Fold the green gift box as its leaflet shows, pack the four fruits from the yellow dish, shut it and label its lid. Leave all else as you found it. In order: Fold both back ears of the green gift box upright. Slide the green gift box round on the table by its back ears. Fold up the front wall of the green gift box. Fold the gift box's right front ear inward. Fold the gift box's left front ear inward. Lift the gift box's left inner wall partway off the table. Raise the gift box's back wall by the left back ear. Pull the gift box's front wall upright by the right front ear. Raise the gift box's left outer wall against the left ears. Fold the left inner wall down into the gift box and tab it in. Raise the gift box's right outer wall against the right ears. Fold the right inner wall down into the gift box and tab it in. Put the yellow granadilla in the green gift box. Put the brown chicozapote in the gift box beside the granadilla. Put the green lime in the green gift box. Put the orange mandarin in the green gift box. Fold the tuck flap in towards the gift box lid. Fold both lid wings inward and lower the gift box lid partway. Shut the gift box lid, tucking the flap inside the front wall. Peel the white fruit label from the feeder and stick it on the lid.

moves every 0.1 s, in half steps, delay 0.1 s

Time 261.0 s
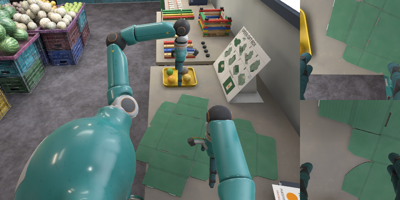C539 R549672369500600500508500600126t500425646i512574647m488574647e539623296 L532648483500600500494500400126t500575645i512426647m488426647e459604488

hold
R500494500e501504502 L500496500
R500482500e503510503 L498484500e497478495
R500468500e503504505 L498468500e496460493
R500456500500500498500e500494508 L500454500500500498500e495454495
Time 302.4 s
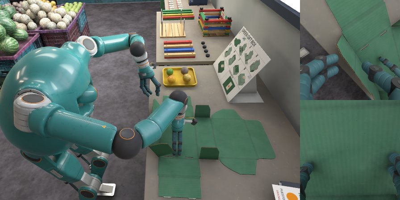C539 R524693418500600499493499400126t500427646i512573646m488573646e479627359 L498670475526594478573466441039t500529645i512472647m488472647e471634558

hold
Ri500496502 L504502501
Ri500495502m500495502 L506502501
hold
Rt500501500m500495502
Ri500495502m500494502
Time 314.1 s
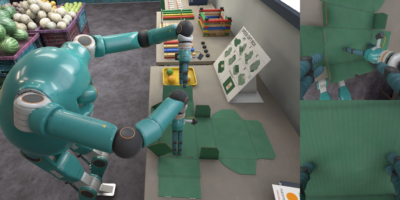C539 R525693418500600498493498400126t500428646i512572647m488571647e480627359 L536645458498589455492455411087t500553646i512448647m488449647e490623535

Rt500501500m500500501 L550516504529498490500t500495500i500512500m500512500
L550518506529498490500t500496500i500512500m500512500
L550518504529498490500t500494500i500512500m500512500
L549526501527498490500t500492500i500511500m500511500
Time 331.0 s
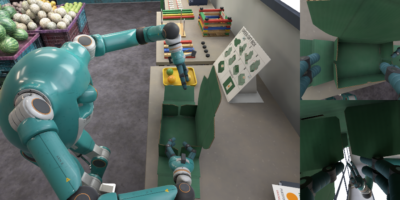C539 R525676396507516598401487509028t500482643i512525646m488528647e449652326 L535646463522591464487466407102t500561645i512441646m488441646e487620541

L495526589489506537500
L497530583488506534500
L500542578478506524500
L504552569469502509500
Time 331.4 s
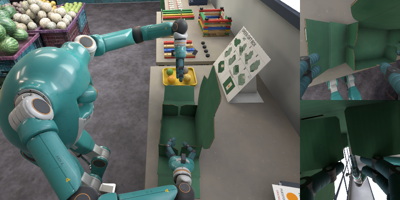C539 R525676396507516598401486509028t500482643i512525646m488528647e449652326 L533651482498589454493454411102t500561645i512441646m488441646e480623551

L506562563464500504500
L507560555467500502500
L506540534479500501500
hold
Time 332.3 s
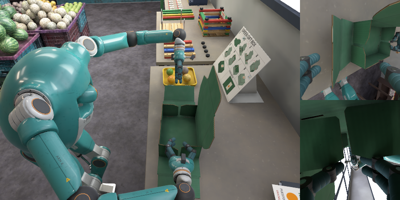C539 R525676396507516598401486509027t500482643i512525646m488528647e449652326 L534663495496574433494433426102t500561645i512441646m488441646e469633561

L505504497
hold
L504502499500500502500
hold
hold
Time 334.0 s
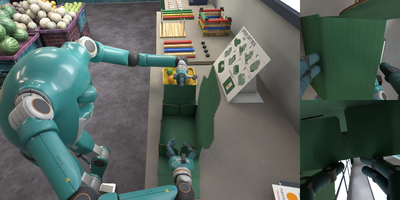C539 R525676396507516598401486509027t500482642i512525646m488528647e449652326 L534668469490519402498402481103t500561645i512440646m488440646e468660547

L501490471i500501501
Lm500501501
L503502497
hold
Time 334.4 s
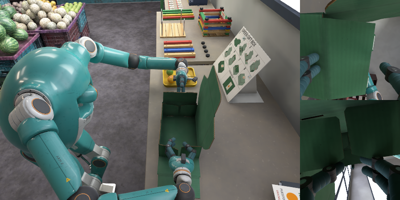C539 R525676396507516598401486509027t500482642i512525646m488528647e449652326 L533665463490514402499401486104t500561645i512439647m488440646e469661545

Li500502500
Lt500498500
L502508499t500495500i500505500m500504500
L502516499i500505500
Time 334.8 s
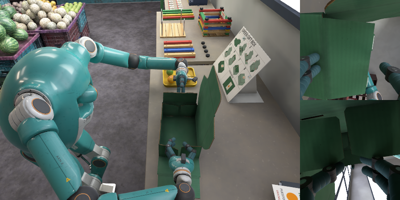C539 R525676396507516598401486509027t500482642i512525646m488528647e449652326 L533665463490514402498401486102t500560645i512440647m488440647e469661545

L500522498i500505500m500504500
L500522498t500498500i500505500m500505500
L499520496504500499500i500505500m500505500
L498516491513500499500t500498500i500506500m500505500
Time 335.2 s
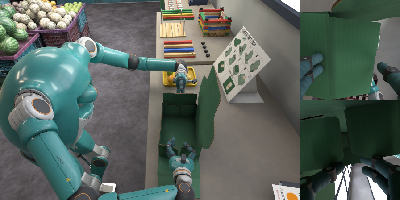C539 R525676396507516598401486509027t500482642i512525646m488528647e449652326 L533669463490515402498401485092t500556645i512447646m488446647e468663544

L498512491518500500500t500497500i500506500m500505500
L498510491521500499500t500497500i500506500m500505500
L499508487525500498500t500496500i500506500m500505500
L498504483531500497500t500496500i500506500m500505500
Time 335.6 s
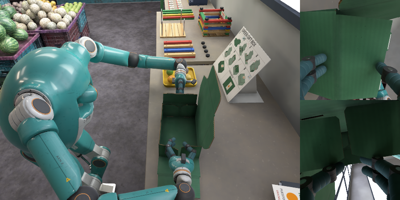C539 R525676396507516598401486509027t500482642i512525646m488528647e449652326 L532671462491529405497404472083t500553645i512453646m488451647e469660546

L500502484536500496500t500496500i500506500m500505500
L499502485538500497500t500496500m500505500
L501504486538500497500t500495500i500505500m500505500
L501504486538500497500t500495500i500505500m500505500
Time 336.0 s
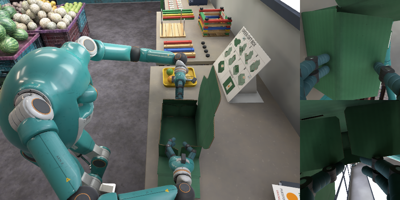C539 R525676396507516598401486509027t500482642i512525646m488528647e449652326 L531672459492553415494415448074t500549645i512458646m488457647e473651548

L503506488538498497500t500495500i500500501m500501500
L503510488538498497500t500495500m500499500
L502514490538500497500t500495500
L502516492540500497500t500494500
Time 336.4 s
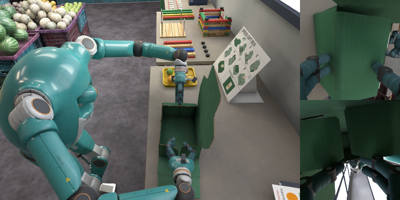C539 R525676396507516598401486509027t500482642i512525646m488528647e449652326 L531673457494574433492433426070t500546645i512459647m488459647e479642546

L504520493540500497500
L504520493538500495500t500495500
L503522495539498493500t500495500
L505524495539498493500t500495500
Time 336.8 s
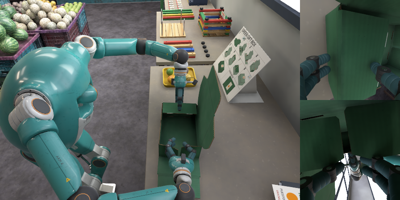C539 R525676396507516598401486509027t500482642i512525646m488528647e449652326 L531677457497590456490456411068t500543645i512458647m488458647e485635540

L505526495536498494500t500495500
L505526495537498492500t500498500i500502499m500502500
L505528497537498492500t500495500i500505499m500505500
L507530497537498492500t500495500i500505500m500506500
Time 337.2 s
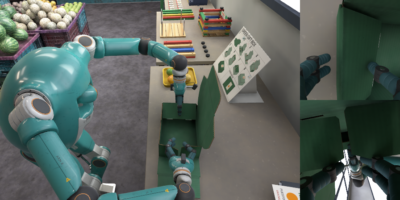C539 R525676396507516598401486509027t500482642i512525646m488528647e449652326 L531682457503598483490483402063t500539645i512460647m488459647e491631531

L504528499532498493500t500494500i500505500m500505500
L504522501528498494500t500495500i500505500m500505500
L503516503t500495500i500505500m500505500
L505510505t500495499i500505499m500505499
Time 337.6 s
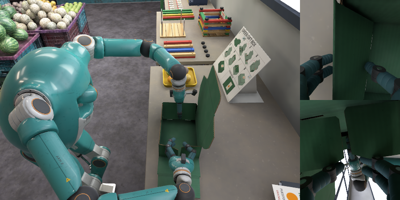C539 R525676396507516598401486509027t500482642i512525646m488528647e449652326 L531687457507600505491505401051t500533645i512466646m488465647e494630522

L504506507498500500500t500495499i500505499m500505499
L504502507494500501500t500495500i500504500m500504500
L504500509491500502500t500495500i500503500m500503500
L504500509491502502500t500494499i500502500m500503500
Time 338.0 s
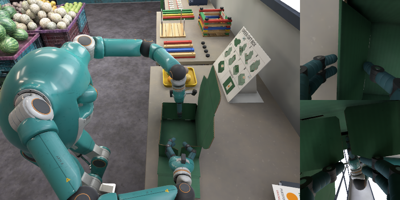C539 R525676396507516598401486509027t500482642i512525646m488528647e449652326 L532687459507600501491502400042t500531645i512471646m488471646e493630524

L504502509492502500500t500494499i500503500m500503500
L504502507492500500500t500494499
L504500507t500494499i500503500m500502500
L503500505498500501500t500494499m500502500
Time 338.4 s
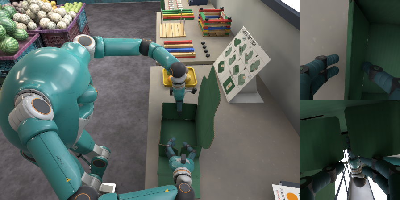C539 R525676396507516598401486509027t500482642i512525646m488528647e449652326 L532687460507600496490497401038t500529645i512474646m488473646e492631527

L503502503
hold
hold
L503502503493500503500t500492499i500502500m500502500
L503500505485502503500t500491498i500503499m500503499
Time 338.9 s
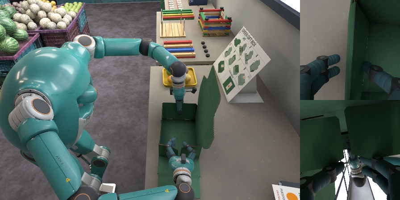C539 R525676396507516598401486509027t500482642i512525646m488528647e449652326 L532687460507600496490496401037t500529645i512475646m488475646e492631528

L504498507481502502500t500490498i500504499m500504499
L504496507483500502500t500489497i500504499m500504499
L503498505489500502500t500489497i500504499m500504499
Lt500488497i500504500m500504500
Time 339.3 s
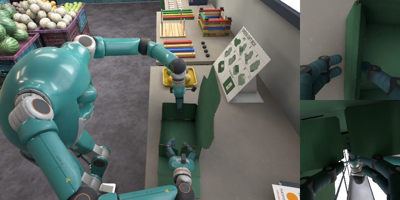C539 R525676396507516598401486509027t500482642i512525646m488528647e449652326 L532687460506599484489485402030t500526645i512479645m488479645e490632533

Lt500487497i500504500m500504500
Lt500487496i500504499m500504499
Lt500486496i500505499m500505499
Lt500487496i500507499m500507499
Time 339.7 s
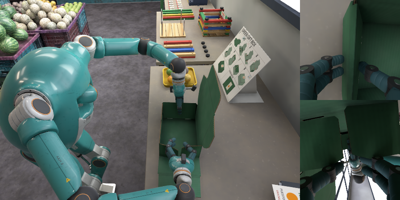C539 R525676396507516598401486510028t500481643i512525646m488528647e449652326 L532686460506598482489483402021t500521645i512483645m488483645e489632533

Lt500486495i500507498m500507498
Lt500485495i500508498m500508498
L503502503t500484494i500508497m500508497
R501524502 Lt500483493i500509497m500509497
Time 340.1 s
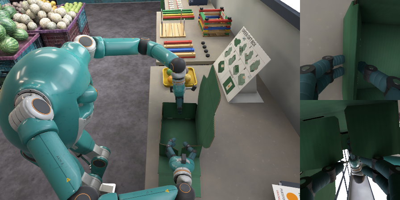C539 R525676396507516598401486510028t500481643i512525646m488528647e449652326 L532686460506598482489483402018t500520645i512484645m488484645e489632534

R501518513t500488503i500505501m500502500 Lt500482493i500510497m500509497
R501502521t500484503i500509501m500506500 Lt500481493m500510497
R503472523t500483503i500511501m500507500 Lt500481492i500511496m500511496
R505440530t500484502i500509500m500506500 Lt500480492i500512496m500512496
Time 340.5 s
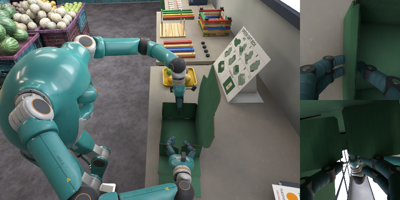C539 R525675398507517598401486510035t500477644i512528647m488530647e449652326 L532686461506598483489483402016t500519645i512485645m488485645e489632534

R505422548t500492500
R504434569t500498500i500501500 Lt500479490i500514495m500513495
R507452584502502500500
R506470594 Lt500478489i500515494m500515494
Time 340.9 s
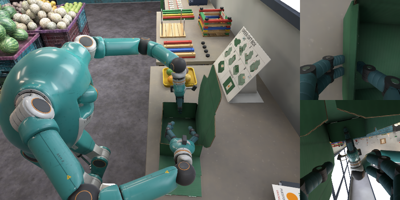C539 R527662408507517598402485510056t500462646i512536647m488535647e452647326 L532686461506598483489483402015t500518645i512485645m488485645e489632534

R506484596502502500500
R507500592502504500500 Lt500477489i500516494m500516494
R506526588 Lt500476488
R507546582 Lt500475487i500517493m500516493
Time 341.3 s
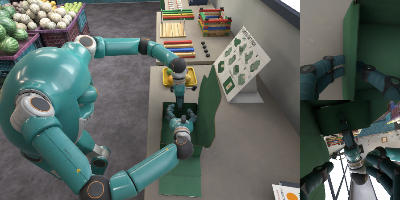C539 R528658429509516598402485512055t500463646i512536647m488536647e459648333 L532686461505598483489483402014t500517645i512486645m488486645e489632534

R509548584
R508542588 Lt500474486i500517493m500517493
R509526591
R509516584 Lt500473485i500518492m500517493
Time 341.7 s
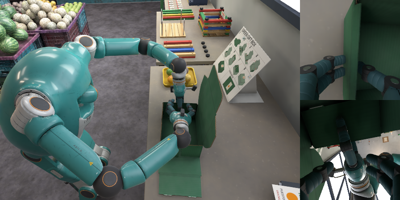C539 R530667447509515598402485512055t500463646i512536647m488536647e464654345 L532686461505598483489483402012t500516645i512487644m488487644e489632534

R506514561
R502520535
R501522513
R500522498
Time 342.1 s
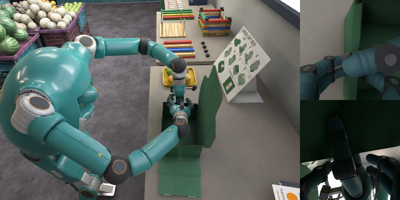C539 R531670461509516598402485512055t500463646i512535647m488536647e468656356 L532687461505598483489483402011t500516644i512487644m488487644e489632534

R499514496502500500500
hold
R500506498500500502500
R500506498
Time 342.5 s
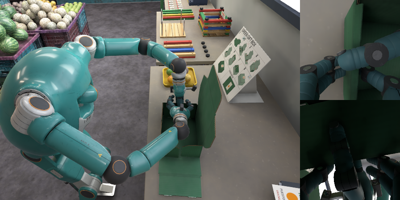C539 R531673461510515598402485512055t500464646i512536647m488536647e468657357 L532687461505598483489483402010t500516644i512488644m488488644e489632534

R500508498 Lt500475486i500515494m500515494
R500512498 Lt500476487m500514495
R499518496 Lt500477488i500514495m500513495
R499522496
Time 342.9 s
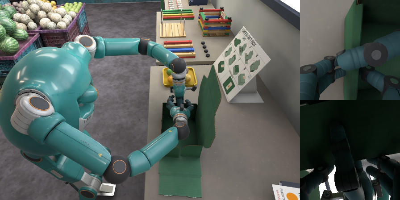C539 R531673461510515598402486512054t500464646i512536647m488536647e468657357 L532687461505598483489483402011t500516644i512488644m488488644e489632534

R501528496t500498500 Lt500478488m500513495
R501534496
R499536496t500497500 Lt500479489i500513495
R499536496t500496500i500499499
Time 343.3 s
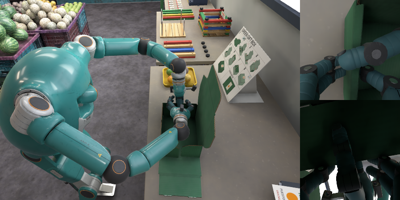C539 R532673461510514599402487512053t500466645i512537647m488536647e468658358 L532687461506598483489484402008t500514644i512488644m488488644e489632534

R499536498t500495500 Lt500480490i500515495m500514495
hold
Rt500494501i500498500 Li500515494m500515494
Rt500494501
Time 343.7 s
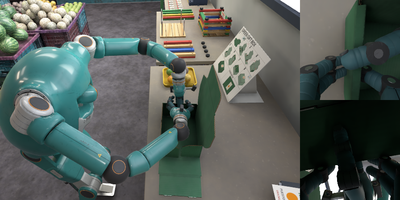C539 R532674461510514599402487512053t500466645i512537646m488536647e467658358 L532687461506598483489484402004t500510643i512489644m488489644e489632534

Rt500493501
Lt500479488i500517492m500516493
R499538498t500493501 Lt500478487i500518492m500517493
Rt500492501 Li500519492m500518493
R499540498 Lt500478487m500518492
R500542498t500492501i500498501
Rt500492501
hold
Rt500491501
